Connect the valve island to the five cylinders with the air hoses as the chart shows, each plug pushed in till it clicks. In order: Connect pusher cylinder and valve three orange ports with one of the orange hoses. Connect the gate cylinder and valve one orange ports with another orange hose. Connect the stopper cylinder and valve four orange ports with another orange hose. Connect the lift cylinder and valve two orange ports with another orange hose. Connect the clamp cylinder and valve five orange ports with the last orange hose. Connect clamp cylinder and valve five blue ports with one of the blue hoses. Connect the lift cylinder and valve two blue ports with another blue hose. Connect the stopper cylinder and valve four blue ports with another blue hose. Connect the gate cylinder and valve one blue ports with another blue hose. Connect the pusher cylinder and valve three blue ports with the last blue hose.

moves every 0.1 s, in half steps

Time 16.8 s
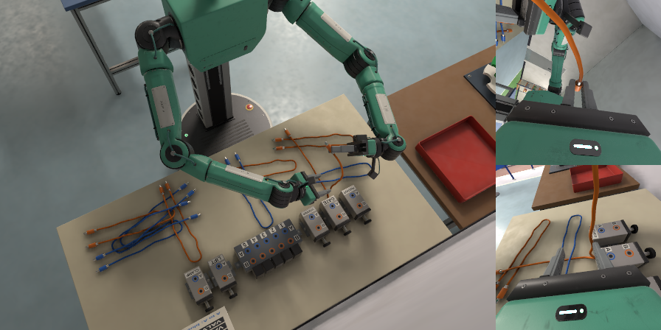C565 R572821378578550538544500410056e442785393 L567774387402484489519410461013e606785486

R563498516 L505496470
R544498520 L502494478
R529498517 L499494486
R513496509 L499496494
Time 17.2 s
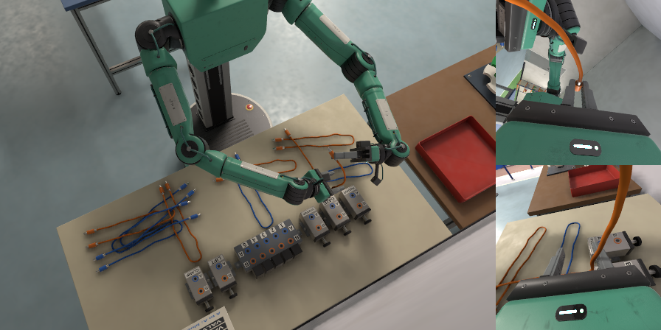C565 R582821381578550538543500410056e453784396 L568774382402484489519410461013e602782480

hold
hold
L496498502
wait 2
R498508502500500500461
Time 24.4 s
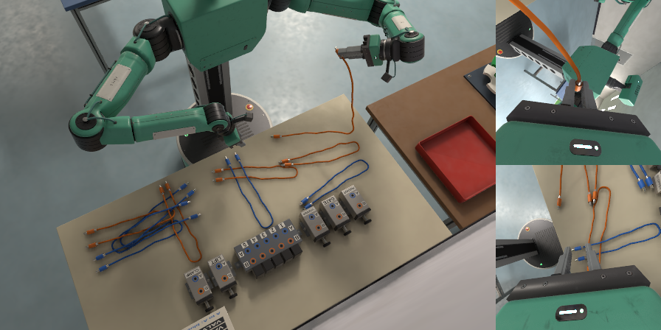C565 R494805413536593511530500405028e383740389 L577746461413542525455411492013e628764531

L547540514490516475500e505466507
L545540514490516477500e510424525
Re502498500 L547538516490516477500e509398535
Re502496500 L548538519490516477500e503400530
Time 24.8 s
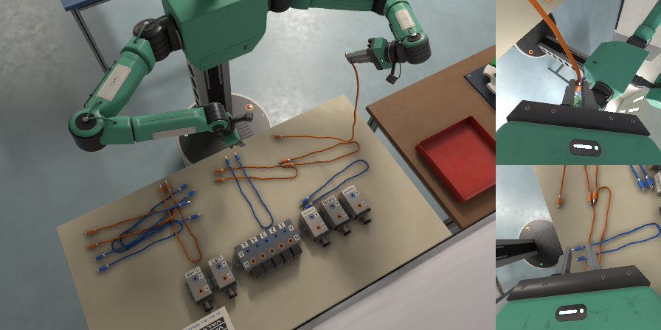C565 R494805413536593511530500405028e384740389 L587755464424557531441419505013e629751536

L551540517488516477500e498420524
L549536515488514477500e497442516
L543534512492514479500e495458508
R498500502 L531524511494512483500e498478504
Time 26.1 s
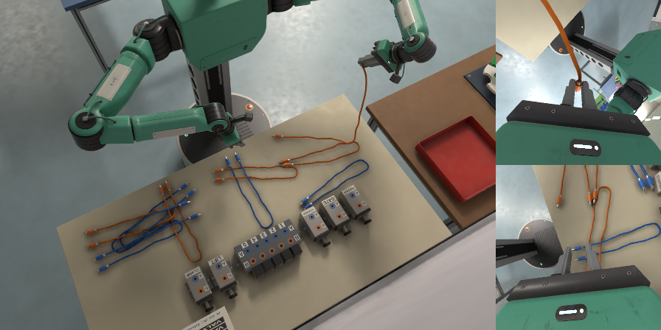C565 R494805413536593511530500405028e384740389 L600765468442574535428434520013e629737541

L498498500
hold
hold
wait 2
R517504512498502504496
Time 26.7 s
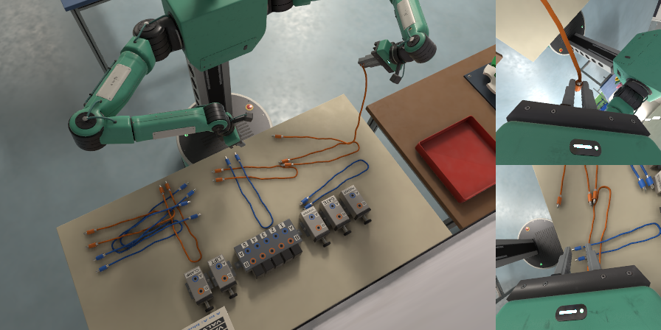C565 R494805414536593511530500404028e384740389 L600765468442574535428434520013e629737541

R538510524497504508500
R561518536494508520500
R576526543493512531500
R584532550490518541500
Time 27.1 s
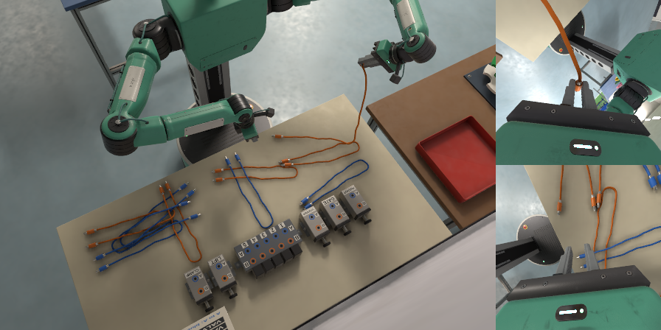C565 R508810421520598506523501403024e408737384 L600765467442574535428434520013e629737541

R582536550489522549500
R574538549491524555500
R568540548492524560500e704504553
R562546546494524560500
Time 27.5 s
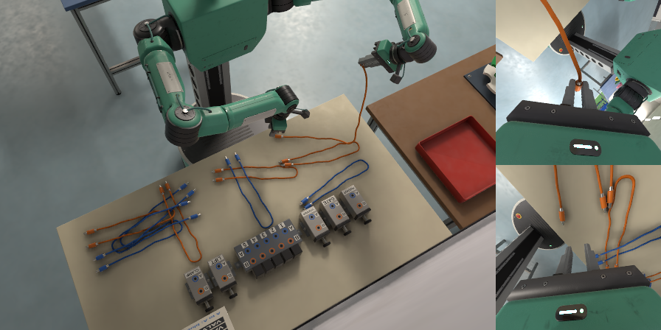C565 R524819432478598500505501400024e452735390 L600765468442574535428434520013e629737541

R558552544497522556500
R545556538500520546500
R531558529501514534500
R517554516500508520500
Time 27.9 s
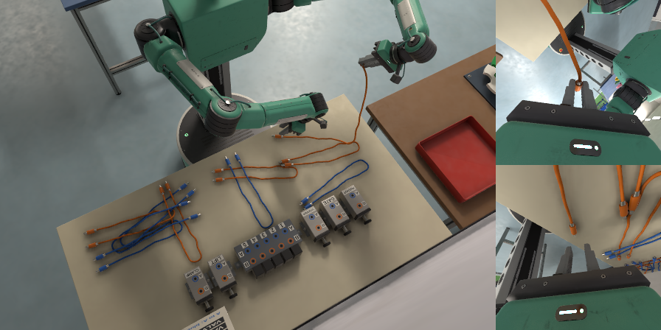C565 R534831439448586504491500400024e479747404 L600765468442574535428434520013e629737541

R505544507
R500524502
R500508500500500498500
hold
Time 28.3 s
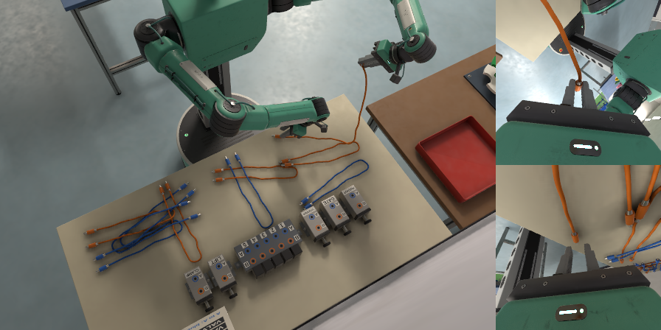C565 R535836439447585505491500400024e483752407 L600765468442574535428434520013e628737541

R498498502
hold
hold
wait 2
R496506504
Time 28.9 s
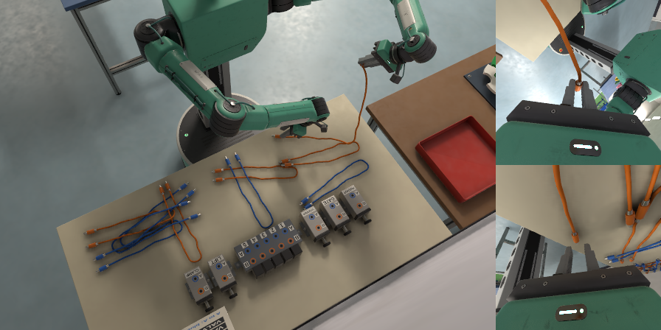C565 R535835440447585505491500400024e483752407 L600765468442574535428434520013e629737541

R491516505500502500500
R489526507
R489530505500504500500
R489532505
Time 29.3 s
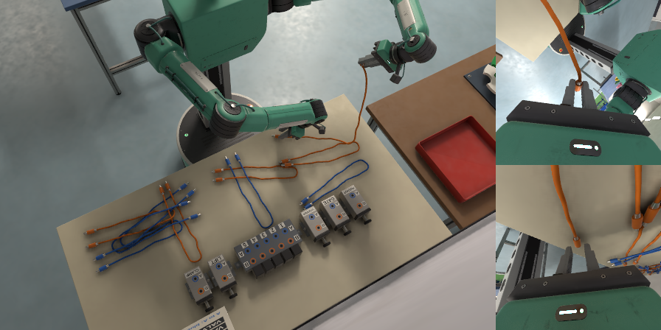C565 R533841441447585506489500401024e482755407 L600765468442574535428434520013e629737541

R492530503
R494524503
R496516502
R498508502
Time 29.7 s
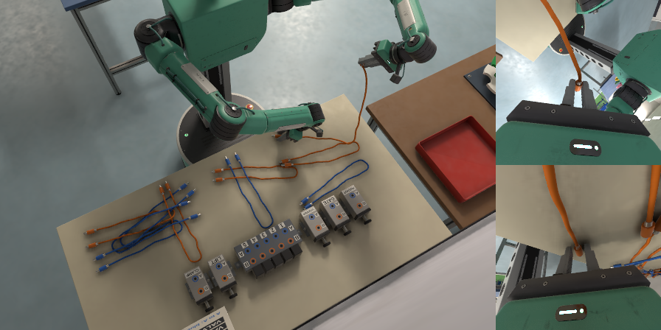C565 R532846441447585506488500401024e483758407 L600765468442574535428434520013e629737541

hold
hold
hold
hold
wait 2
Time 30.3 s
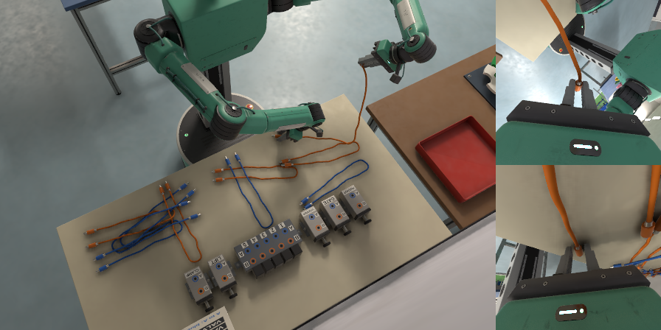C565 R532846441447585506488500401024e483759407 L600765468442574535428434520013e629737541

R498502500500500498476
R498494500 L498500498
R498474504 L496508484496498500500
R498446500500500498500 L493518467494498499500
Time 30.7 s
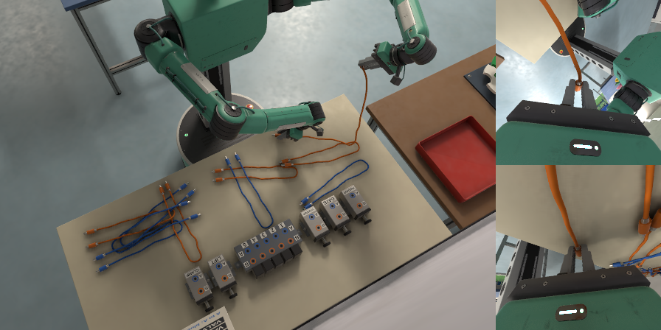C565 R533843441448585506488500401014e482757407 L600766465442574533428434521013e629737540

R495418489497504488500 L491530447488496497500
R490402473496510476500 L491542429482494494500e498500458
R483410450494516461500 L488550415475490492500
R474428429491518451500 L489556407469488491500
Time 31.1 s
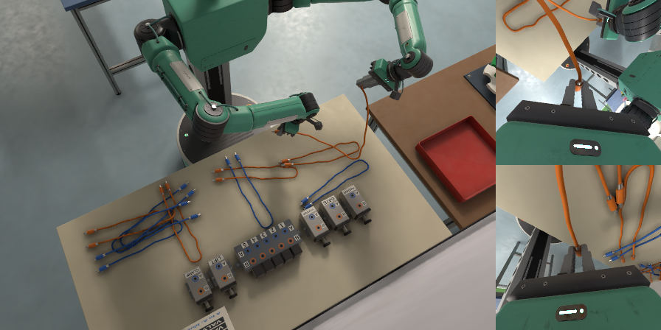C565 R530825433468595505480499402014e470743398 L598776449444580520424440526013e628738532

R470448415489520447500 L489558405463486491500
R469462407487520447500 L491556405459484488500
R467470403485520446500e355474460 L495554407459480486500
R463474398483520448500 L496552409459478486500
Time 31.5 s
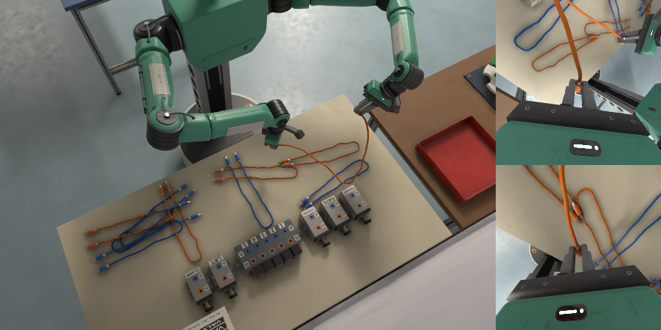C565 R524817413507600497466499406014e440734387 L597788429450586491416455530013e628741528

R462478394479520448500 L496550411457476484500
R462484390479520450500 L496548413457476484500
R462484388476520452500 L498546415457474484500
R461486384474518453500 L500548416459472482500e498514482
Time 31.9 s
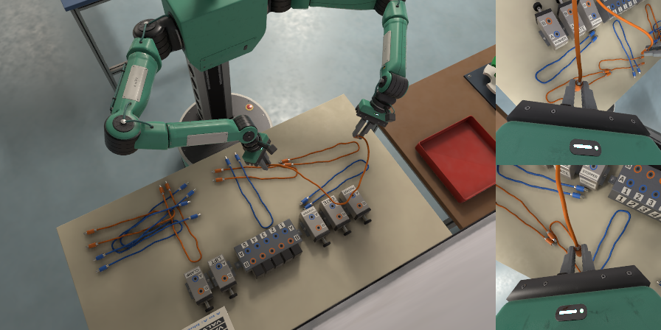C565 R516813389540589478452500412014e410736384 L598799410465584458407474525013e628746526

R463488382474518455500e392542512 L502546418459470482500
R463492380474518457500e406548515 L502544418461470482500
R465496378473518461500e420558517 L501544420463470483500e492524459
R467504376473516463500 L501546422465470483500
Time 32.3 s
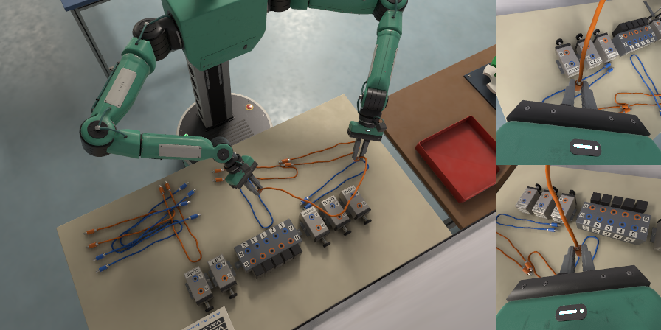C565 R509812362559568457441500419014e389746387 L598809393488572432401491509013e627748520

R476514371475514468500 L503550422467472485500
R484522372479512472500e485566509 L503546422469474487500
R496532391486510481500e512560501 L502546434477480492500
R510536417491506491500e526566498 L503540446484486495500
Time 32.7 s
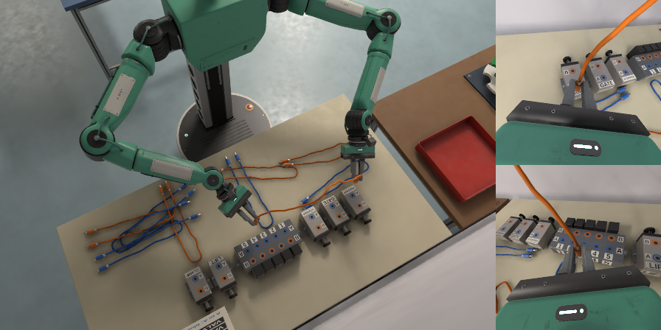C565 R507818338566551444435501424014e383759390 L599820377504559420400499494013e624761509

R519538444e534564497 L504532460490492497500
R522534462498500498500e534552497 L503526472
R516520481 L501512486
L500502496
